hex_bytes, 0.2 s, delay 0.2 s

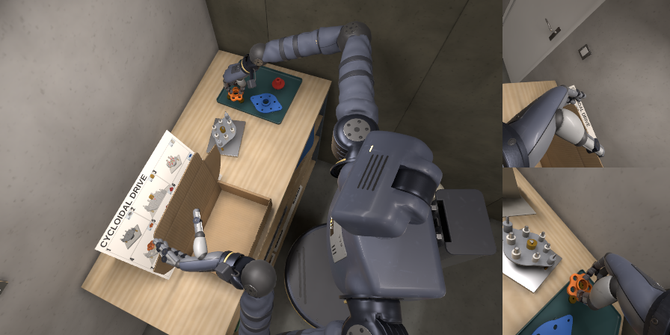R -180 1081 797, -3 100 1, -99 -4 12, 11, tips 15 28 124, 15 65 125, 7 45 63, -10 43 56, -22 42 51. L -254 749 180, -51 5 86, 82 -27 51, 96, tips 15 12 123, 21 -106 124, 4 -106 125, -13 -107 122, -28 -104 102. Base. Camera 1198, -10 91 40, 99 11 0

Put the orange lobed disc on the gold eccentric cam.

A288E17D67EF824647FEB8008107F3800800800800800800800800800800800800800800800800800800000800800800800800800800800800800800800800800800800800800
